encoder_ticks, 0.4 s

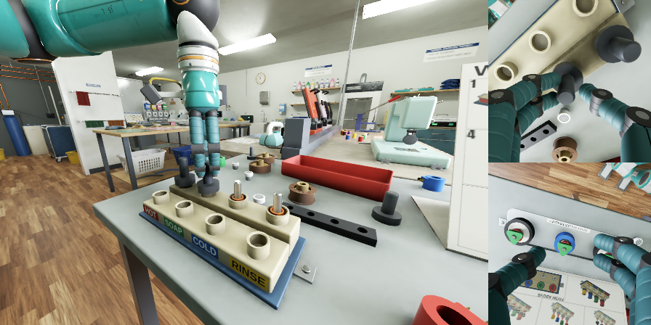R joints 102 89 -65 116 116 -101 -67, 361 -292 242, 1 0 -100, -52 86 0, 49, tips 0 -34 146, 12 33 147, -12 33 147. L joints 49 92 -30 133 -81 92 117, 314 318 97, 1 -1 -100, 47 88 0, 19, tips 0 18 146, 12 -17 146, -12 -17 147. Torso joints 481. Base. Camera 172 68 183, 66 70 -28, 73 -68 0
3211,3064,1310,3371,3363,895,1281,49,0,-34,146,12,33,147,-12,33,147,2607,3098,1701,3557,1130,3089,3381,19,0,18,146,12,-17,146,-12,-17,147,481,0,0,2048

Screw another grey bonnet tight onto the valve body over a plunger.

3211,3064,1310,3371,3363,895,1281,50,0,-35,146,12,33,147,-12,33,147,2621,3102,1684,3557,1134,3086,3880,5,0,11,146,12,-10,146,-12,-10,147,481,0,0,2048
